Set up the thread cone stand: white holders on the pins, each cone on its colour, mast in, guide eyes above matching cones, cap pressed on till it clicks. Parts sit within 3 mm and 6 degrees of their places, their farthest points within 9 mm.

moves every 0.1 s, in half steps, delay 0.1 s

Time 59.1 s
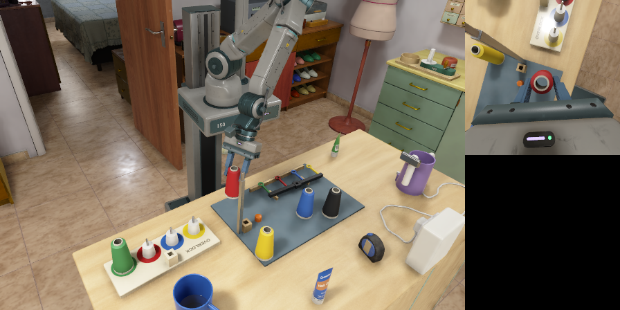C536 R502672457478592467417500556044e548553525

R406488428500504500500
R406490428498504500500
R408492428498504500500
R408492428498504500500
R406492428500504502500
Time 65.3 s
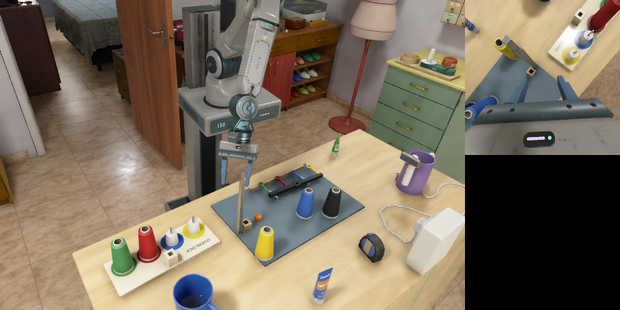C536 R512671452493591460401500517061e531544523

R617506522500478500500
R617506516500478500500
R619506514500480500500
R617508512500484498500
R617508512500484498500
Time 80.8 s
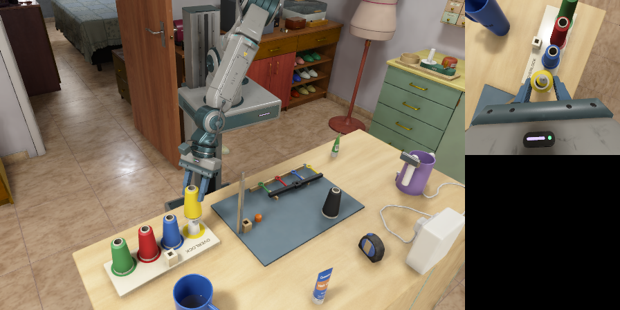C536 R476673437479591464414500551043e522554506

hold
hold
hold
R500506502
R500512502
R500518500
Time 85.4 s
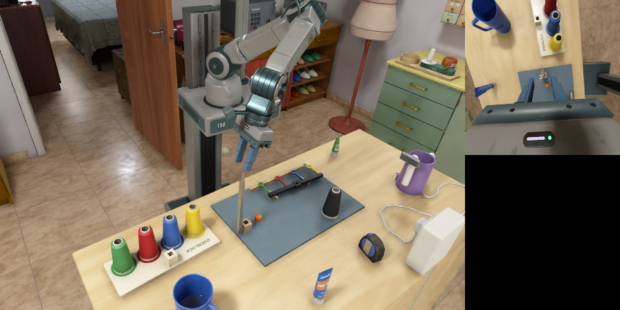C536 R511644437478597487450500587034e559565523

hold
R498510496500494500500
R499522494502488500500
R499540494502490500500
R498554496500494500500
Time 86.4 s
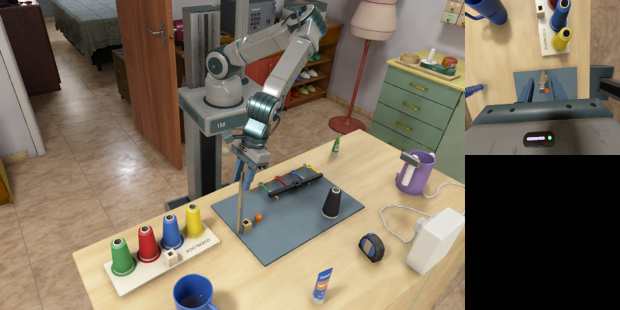C536 R510661436479597486444500583034e560570518

R500526500
R500516500
R500506502
hold
hold
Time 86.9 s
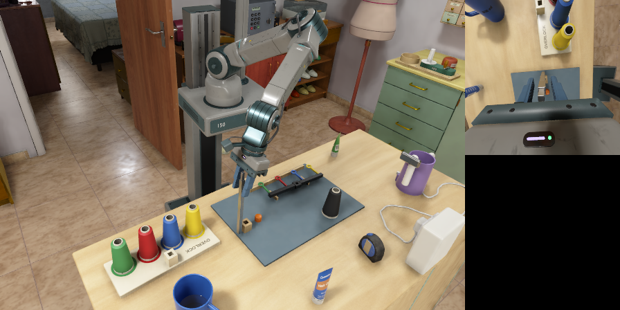C536 R510666436479597486444500583034e560573516

hold
R500500500500500500466
hold
hold
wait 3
R489480493
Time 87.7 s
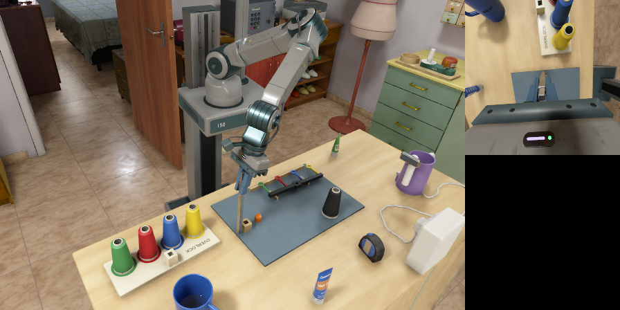C536 R510666436479597486444500583011e560573516

R473462484
R443454465500498500500
R420460449
R403466440500498500500
R401468437
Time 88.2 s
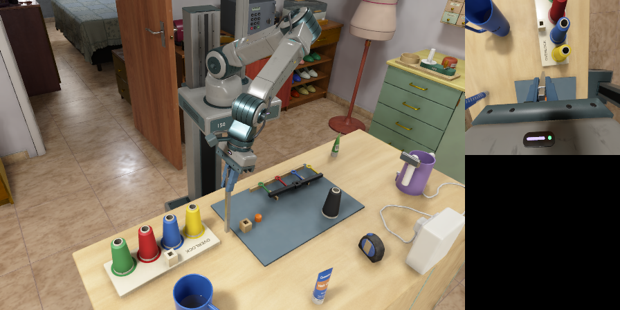C536 R498657428479597486444500583011e553571511

R401470439498498500500
R403470440
R403472440498498502500
R407474442
R418484449500496500500
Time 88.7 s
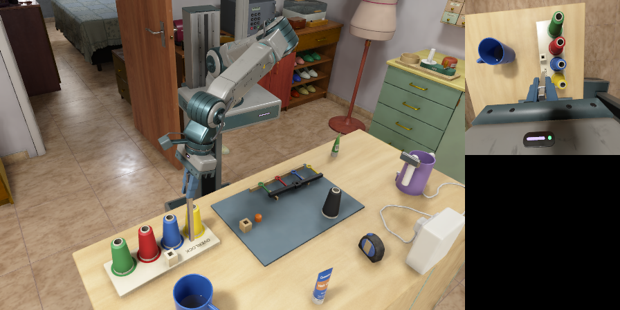C536 R473650413479597485442500582011e535574495

R433494460
R460508477
R485516489
R498518496498500502500
R500516498
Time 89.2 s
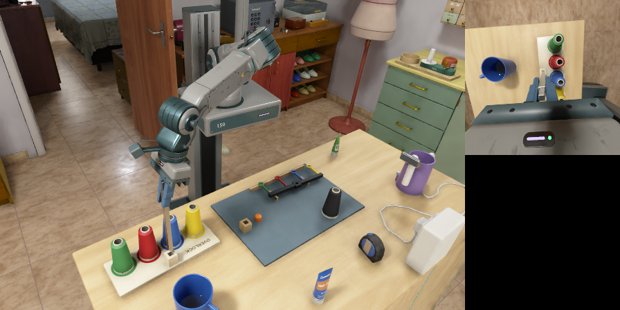C536 R461651406479597485441500581011e522579487

R500510500
hold
hold
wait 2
R500506500502500498500
R500512498
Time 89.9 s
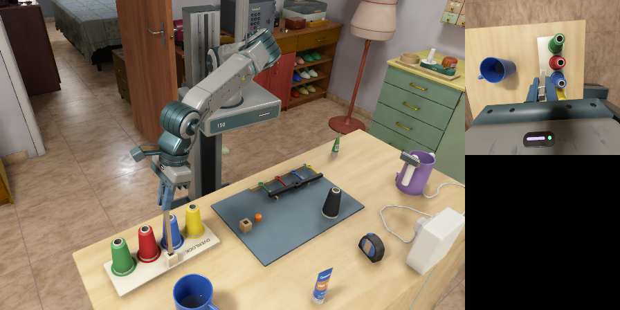C536 R461653406479596485441500581011e522580487

R498518498
R500520500
R500526502
R500530500
R500534500
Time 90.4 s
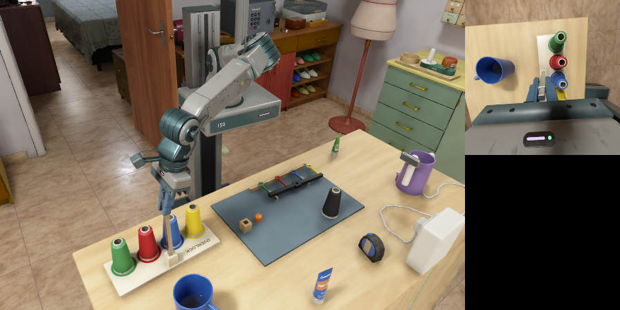C536 R461658406479597485441500581011e522582486

R500532500
R500526500
R500522500
hold
R500508502
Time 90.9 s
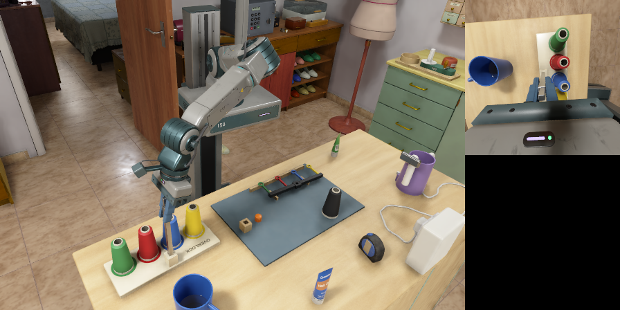C536 R461663406479597485441500581011e522585485

R500504502
hold
R500504500502502500500
hold
hold
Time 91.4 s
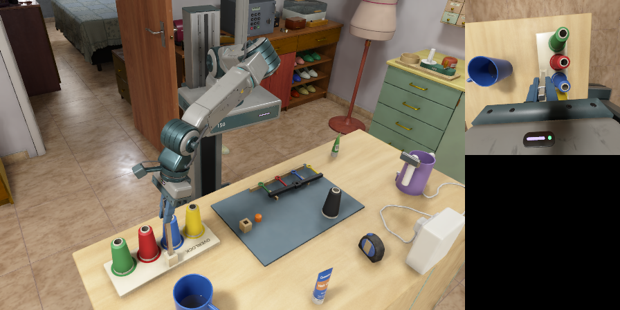C536 R461664406479597486442499581011e522586485

hold
R500502502500500500517
hold
hold
hold
R498488500
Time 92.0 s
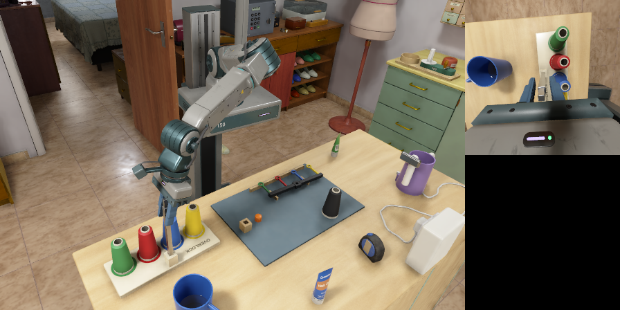C536 R461664406479597486442500581028e522586485

R498466500
R500436500
R502410502
R517410513
R539432533
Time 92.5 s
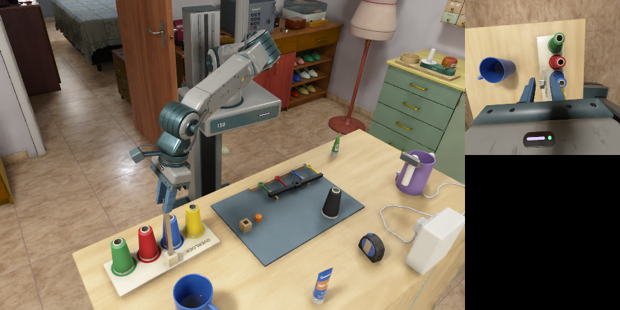C536 R461650406479597485442500581028e522581487

R566472552500502502512
R577510561
R581534565500502502500e580474557
R579542567498502502500e576478557
R581542567498504502500e573484558
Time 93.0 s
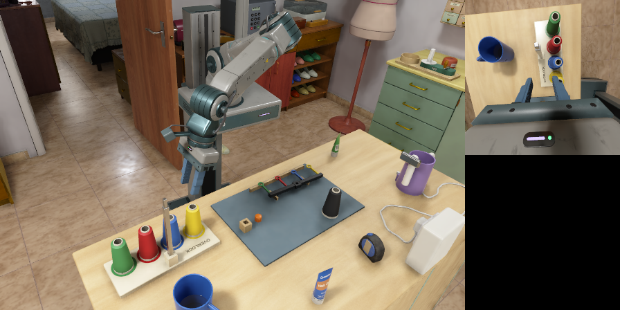C536 R478649420478596485443500582040e537571498

R583542567500504504500
R583542565
R581540565500502502500
R581540567498502502500
R581542567498504502500
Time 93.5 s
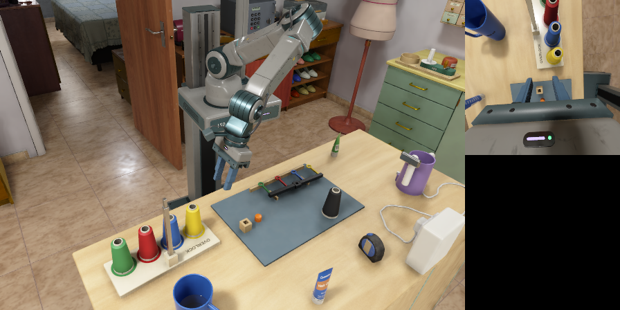C536 R501660438475595484445500584040e558569517

R581542567
R581542565500502502500
R581542565500502504500
R581542567
R581540567498502502500
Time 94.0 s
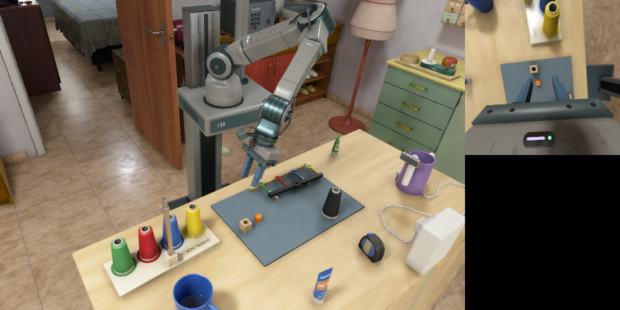C536 R522671455472595483447500585040e572573534

R579540567498502502500
R581540565498504502500
R583542565500504502500
R581542567500502502500
R581542567500502502500
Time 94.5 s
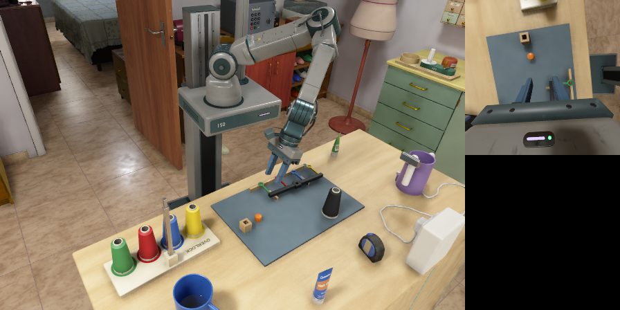C536 R540680469470594482449500586040e581578550

R581540567498502502500
R581542565498502502500
R575542563500502502500
R566542554500502502500
R547542538
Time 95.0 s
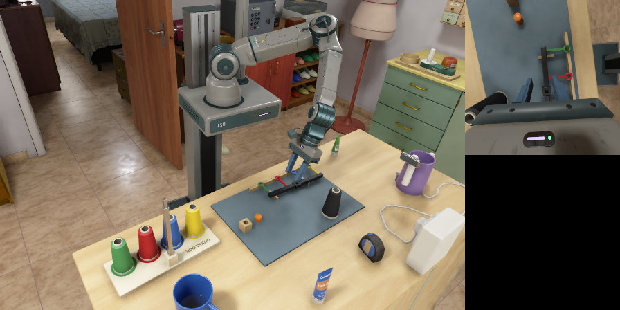C536 R560690486468593482450500587040e587588570

R524540522
R507528507
R500514500
hold
R500500500
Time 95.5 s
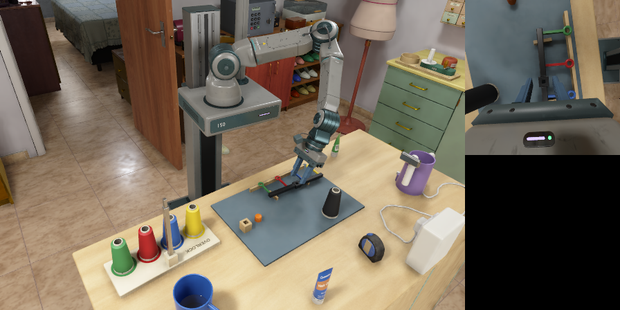C536 R565698490468593481451500587040e589595574

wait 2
R500512502
R500526502
R500534502
R500534502
R500530502
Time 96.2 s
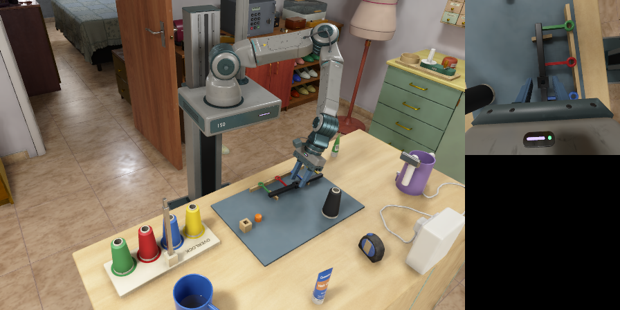C536 R565703490468593482451500587040e590597573

R500524500
R500514500
hold
hold
R500500500500500500460
hold
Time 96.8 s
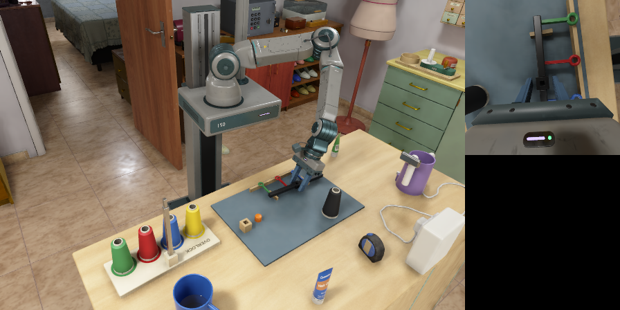C536 R565707490468593481450500587040e590600572

hold
hold
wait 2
R498476500
R498448498
R493418493
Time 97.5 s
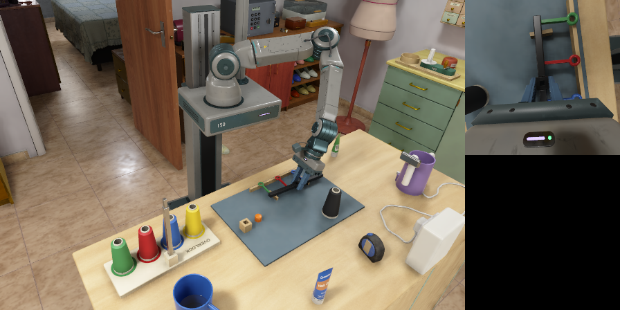C536 R565706490468593482450500587024e590599573

R487400489
R474392480
R463396469
R449408458
R440420449500498502500
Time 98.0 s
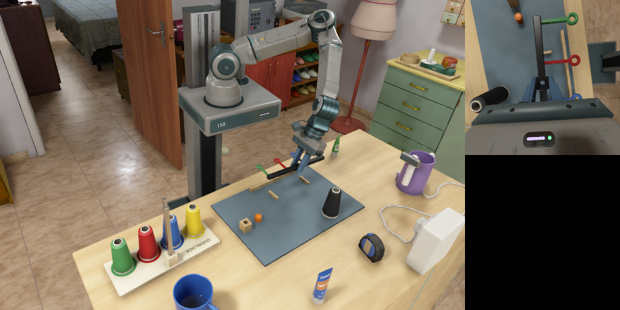C536 R560682486468593481450500587024e586584574

R429434440
R421444435500496500500
R417456433
R416462431
R416466429498498500500
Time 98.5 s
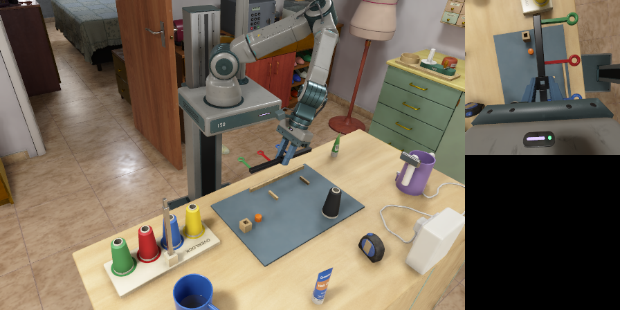C536 R542665472468593481449500586024e580573560

R414466428500496500500
R414466428
R414466428500498502500
R416466429498498502500
R416466431498496500500
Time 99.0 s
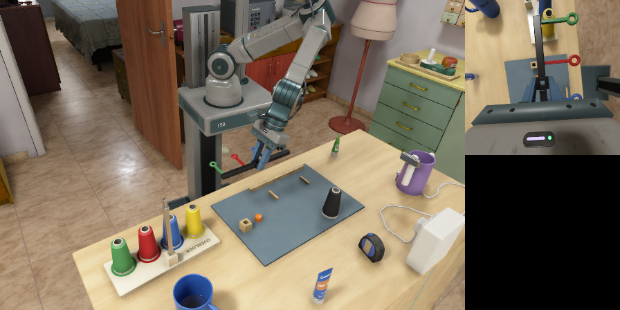C536 R520657454469593481447500585024e571568540

R414466430e444482427
R414466430500498500500e442488427
R416466431500498500500
R416466431
R414466428498498500500
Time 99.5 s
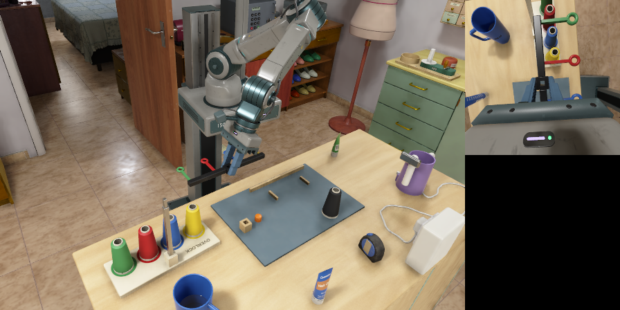C536 R499648436469593480445500583024e558565521

R414466428500496502500
R416468429
R416470431
R416476431498498500500
R417486433
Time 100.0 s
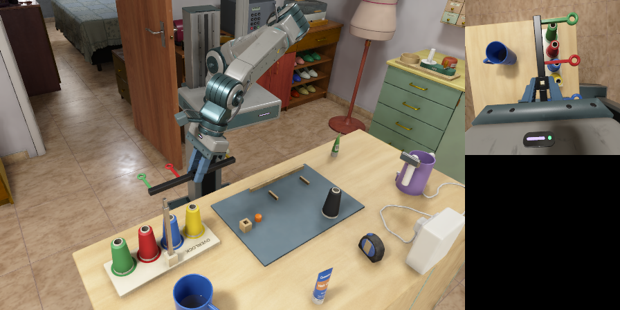C536 R477640418469593480443499582024e541568504

R432502444498496500500
R451518460
R476524480
R491522493
R500518500500500500500
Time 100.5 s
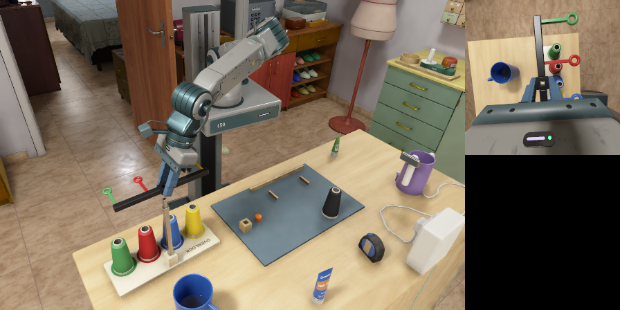C536 R462642406469593478442500581024e528574492

R500514500
R500510500
hold
hold
hold
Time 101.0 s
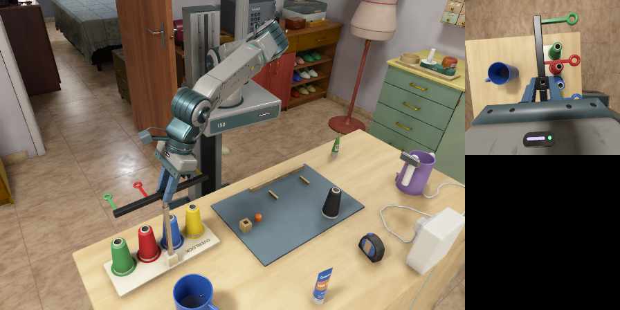C536 R462645406469593478441500581024e528575491

hold
R500508500
R500516502
R500522502
R500522500
R500524500
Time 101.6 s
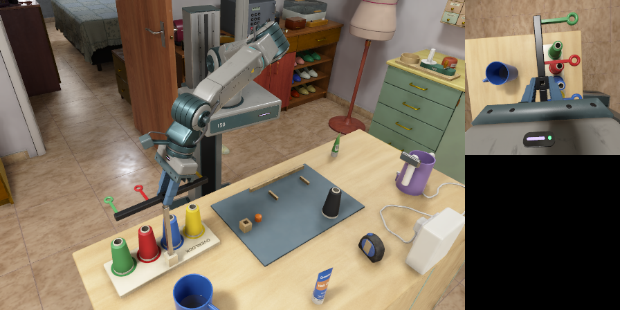C536 R462649406469593478442500581024e528577491

R500526500
R500524500
R500520500
R500512500
hold
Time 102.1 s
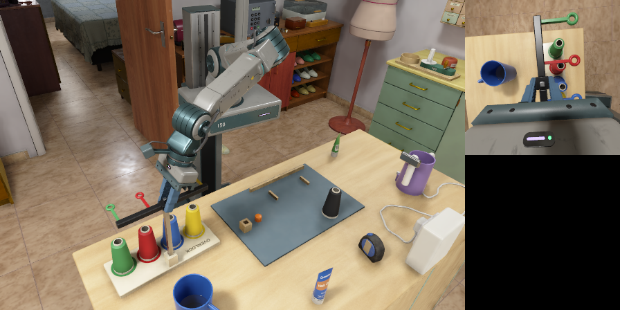C536 R462654406469593478441500581024e528579490

hold
R500504500500498500517
hold
hold
hold
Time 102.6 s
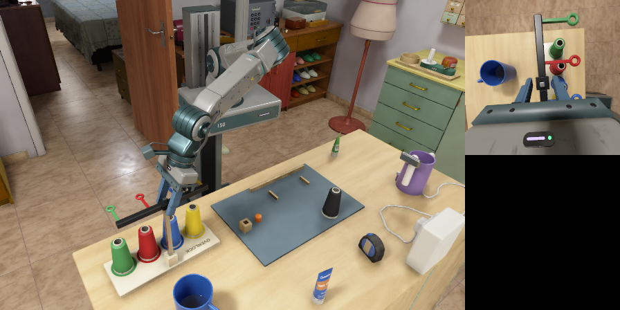C536 R462655406470593478441500581041e528579490

R502486502
R502462502
R513438509
R530422521502498498500
R553432537504488496495
